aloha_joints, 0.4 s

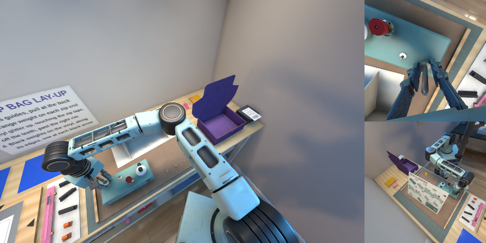R joints -44 84 87 91 -84 87 51, 41 549 908, 0 1 -100, -99 11 0, 26. Torso joints 391. Base. Camera -5 158 1525, 63 19 -75, 29 -96 0
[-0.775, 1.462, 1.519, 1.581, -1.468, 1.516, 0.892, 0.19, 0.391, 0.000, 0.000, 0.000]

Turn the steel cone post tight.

[-0.777, 1.431, 1.491, 1.581, -1.439, 1.486, 1.740, 0.11, 0.391, 0.000, 0.000, 0.000]
